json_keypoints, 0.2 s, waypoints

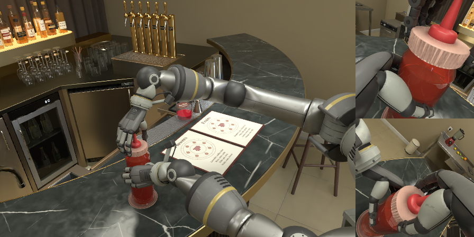R 640 -299 1313, 0 0 -100, 72 69 0, 59, tips 12 6 105, 18 78 105, 3 78 105, -10 74 102, -23 75 91. L 642 -298 1229, 3 -84 -54, -100 -4 0, 64, tips 13 -2 104, 17 -79 105, 3 -79 105, -11 -78 102, -23 -74 91. Camera 638 391 1786, -16 -85 -50, -98 20 -5
{"right": {"points": [639.9, -299.4, 1432.6, 611.3, -326.7, 1312.6, 668.5, -272.1, 1312.6], "thumb": [12.4, 6.1, 104.6], "index": [18.1, 77.5, 105.5], "middle": [3.2, 78.1, 105.3], "ring": [-10.1, 74.5, 101.9], "little": [-23.1, 75.0, 91.2]}, "left": {"points": [638.8, -196.7, 1293.4, 600.1, -299.5, 1229.2, 684.5, -296.5, 1229.1], "thumb": [12.9, -1.7, 104.4], "index": [17.3, -78.7, 105.2], "middle": [3.1, -78.8, 105.1], "ring": [-11.2, -77.7, 101.9], "little": [-23.2, -74.1, 91.3]}}

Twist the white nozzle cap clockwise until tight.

{"right": {"points": [640.5, -298.1, 1432.6, 611.9, -312.8, 1312.6, 669.2, -283.6, 1312.6], "thumb": [16.3, 49.3, 91.5], "index": [17.1, 51.1, 102.3], "middle": [3.3, 62.4, 103.2], "ring": [-10.1, 67.4, 101.9], "little": [-23.1, 73.1, 91.8]}, "left": {"points": [638.6, -197.1, 1293.3, 607.2, -299.6, 1229.2, 676.8, -297.1, 1228.9], "thumb": [15.8, -46.7, 94.4], "index": [17.2, -52.3, 103.6], "middle": [3.4, -64.9, 103.4], "ring": [-10.7, -70.8, 101.9], "little": [-23.4, -74.6, 91.3]}}
